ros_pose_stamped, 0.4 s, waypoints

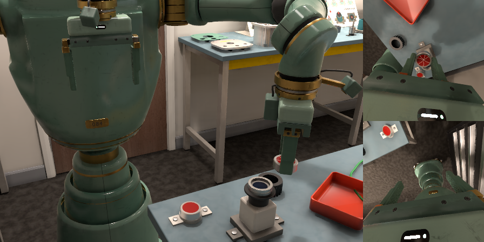R 348 19 239, 0 0 -100, 0 -100 0, 110. L 574 295 140, 0 0 -100, 87 -50 0, 39. Camera 1022 -23 453, -87 26 -42, 28 96 0
right_pose: {position: {x: 0.3483, y: 0.0190, z: 0.2385}, orientation: {x: -1.000, y: 0.000, z: 0.000, w: 0.000}}
right_gripper: {position: 0.1100}
left_pose: {position: {x: 0.5744, y: 0.2954, z: 0.1403}, orientation: {x: -0.866, y: -0.500, z: 0.002, w: 0.000}}
left_gripper: {position: 0.0391}

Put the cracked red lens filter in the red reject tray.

right_pose: {position: {x: 0.3483, y: 0.0194, z: 0.2385}, orientation: {x: -1.000, y: 0.000, z: 0.000, w: 0.000}}
left_pose: {position: {x: 0.5750, y: 0.4412, z: 0.1035}, orientation: {x: -0.866, y: -0.500, z: 0.001, w: 0.001}}
left_gripper: {position: 0.0000}
